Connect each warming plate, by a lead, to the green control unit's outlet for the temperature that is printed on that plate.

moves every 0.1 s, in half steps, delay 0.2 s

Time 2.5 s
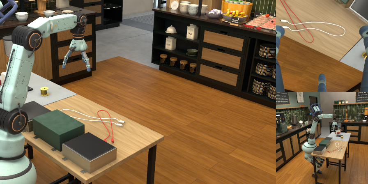C523 R428662708500600500427500568142t500418647i571541647m429541647e382607634

hold
B497498497
B490494490
B481488480
B471482470
B462477460
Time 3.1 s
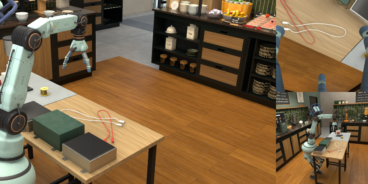C523 R430662702500600500429500571142t500418647i571541647m429541647e382607629

B454473453
B449470448
B446469445
B445468443
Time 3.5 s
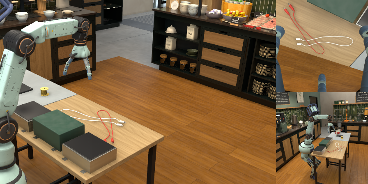C523 R435662676500600500438500578142t500418647i571541647m429541647e380607613

B445469444
B448470446
B452472450
B459475457
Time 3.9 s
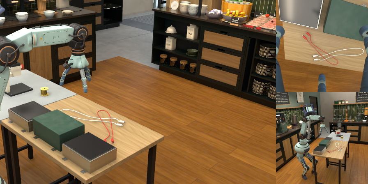C523 R437662637500600500452500588142t500418647i571541647m429541647e372607584

B465479464
B474485473
B485491484
B495496493
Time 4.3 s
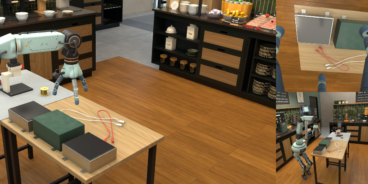C523 R434662608500600500463500593142t500418647i571541647m429541647e362607563

B502497494
B506492488
B510486478
B513480468
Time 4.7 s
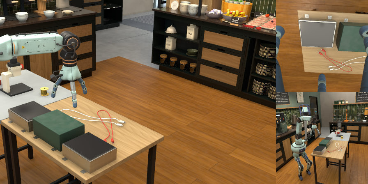C523 R435662603500600500466500594142t500418647i571541647m429541647e360607558

B516474460
B518470454
B520467449
B522465445
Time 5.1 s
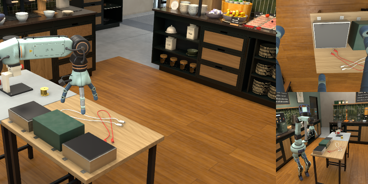C523 R449662586500600500476500597142t500418647i571541647m429541647e369607551

B523463442
B523463442
B523464444
B522466446
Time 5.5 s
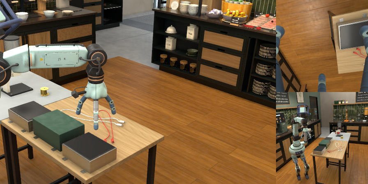C523 R470662551500600500495500600142t500418647i571541647m429541647e386607530

B520469451
B518471455
B515476463
B512481470
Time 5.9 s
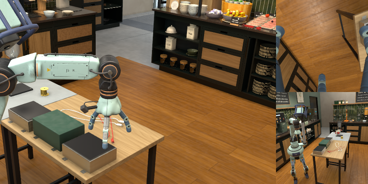C523 R481662524500600500508500600142t500418647i571541647m429541647e394607517

B508487479
B505493488
B502498497
B502500503
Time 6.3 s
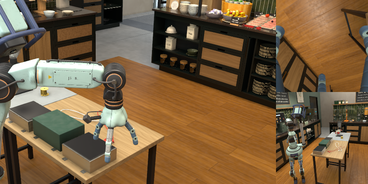C523 R486662507500600500517500599142t500418647i571541647m429541647e399607505

B505498506
B510496508
B513494511
B516493514
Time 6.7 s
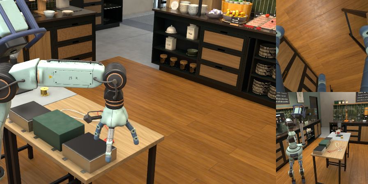C523 R487662508500600500516500599142t500418647i571541647m429541647e400607504

B519492517
B522491520
B525490523
B528489525
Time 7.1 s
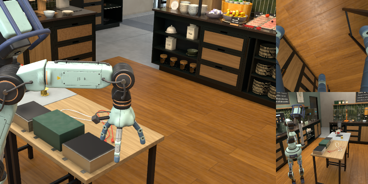C523 R494662509500600500511500599142t500418647i571541647m429541647e406607501

B531488527
B534487530
B536485533
B539484536
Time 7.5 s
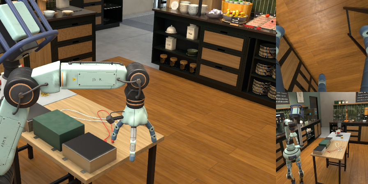C523 R507662511500600500502500600142t500418647i571541647m429541647e421607496

B542484538
B545483540
B548482543
B550481545
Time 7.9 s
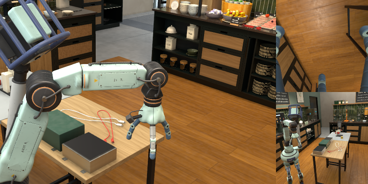C523 R520662516500600500492500600142t500418647i571541647m429541647e434607493

B552480547
B555479549
B556479550
B558478552
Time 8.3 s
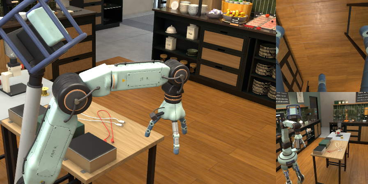C523 R538662524500600500478500598142t500418647i571541647m429541647e456607489

B560478554
B562477556
B563477557
B565476558
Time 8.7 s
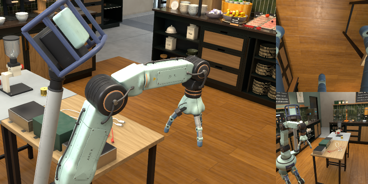C523 R557662537500600500463500593142t500418647i571541647m429541647e481607489

B566476559
B568475560
B569475561
B570474562
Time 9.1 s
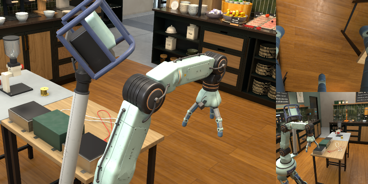C523 R576662554500600500447500585142t500418647i571541647m429541647e509607494

B570474563
B571474564
B572475564
B572474564
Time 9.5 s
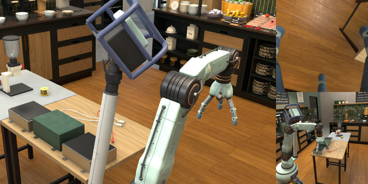C523 R592662576500600500432500573142t500418647i571541647m429541647e538607504

B571474564
B571474564
B572474564
B571474563
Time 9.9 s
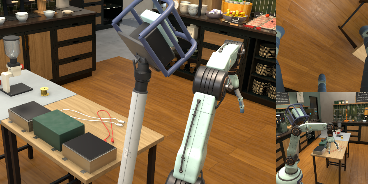C523 R603662601500600500419500559142t500418647i571541647m429541647e565607520

B572474564
B571475563
B570475562
B567475560
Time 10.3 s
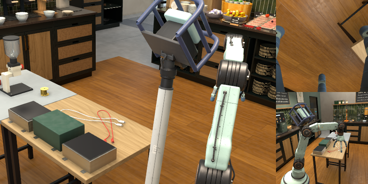C523 R610662628500600500409500542142t500418647i571541647m429541647e588607541

B567475561
B567476560
B565477558
B563477556
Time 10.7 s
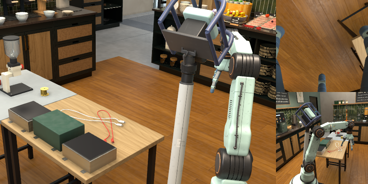C523 R612662655500600500403500524142t500418647i571541647m429541647e606607565

B561477554
B559477553
B557478552
B556479550
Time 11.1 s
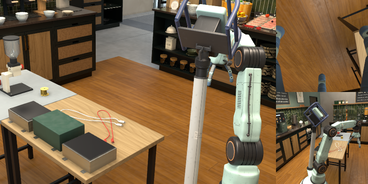C523 R609662679500600500400500508142t500418647i571541647m429541647e618607590

B553480548
B552481547
B549481544
B546482541
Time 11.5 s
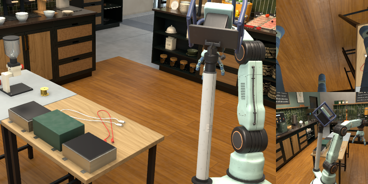C523 R601662702500600500400500491142t500418647i571541647m429541647e626607619

B543483539
B541484537
B539485535
B535486532
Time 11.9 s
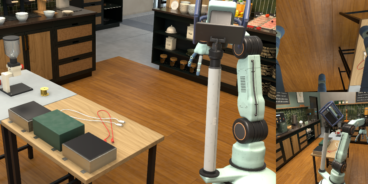C523 R595662716500600500402500480142t500418647i571541647m429541647e628607634

B533487530
B530488527
B526489524
B523491521
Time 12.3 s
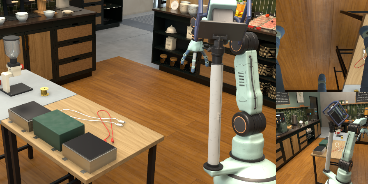C523 R587662729500600500405500470142t500418647i571541647m429541647e629607653

B521492518
B517493515
B514494513
B511495510
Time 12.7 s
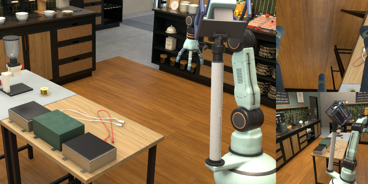C523 R583662735500600500406500465142t500418647i571541647m429541647e629607661

B508497507
B504498504
B502499502
B503498504
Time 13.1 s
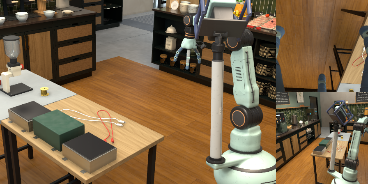C523 R580662739500600500407500462142t500418647i571541647m429541647e628607666

B507496509
B511493516
B516489522
B520487528
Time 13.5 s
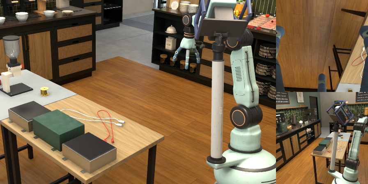C523 R579662739500600500408500461142t500418647i571541647m429541647e628607668

B525485534
B529482540
B532480544
B536478549
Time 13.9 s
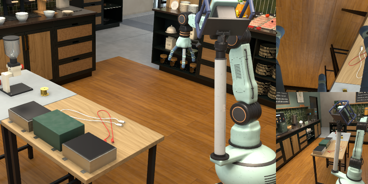C523 R571662745500600500413500451142t500418647i571541647m429541647e628607680

B540476555
B543474559
B547472564
B549471567
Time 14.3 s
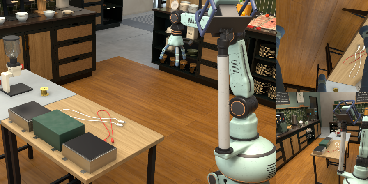C523 R559662753500600500422500437142t500418647i571541647m429541647e625607697

B552470571
B555469574
B557468576
B559467579
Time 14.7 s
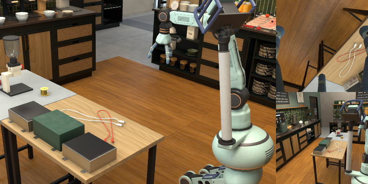C523 R543662758500600500435500424142t500418647i571541647m429541647e620607713

B559466580
B561465583
B561466582
B561466582
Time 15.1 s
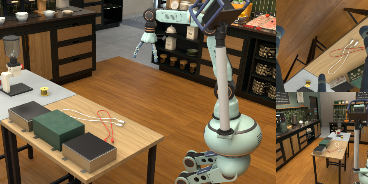C523 R521662761500600500455500411142t500418647i571541647m429541647e607607736

B562465584
B562465583
B561465583
B560466581
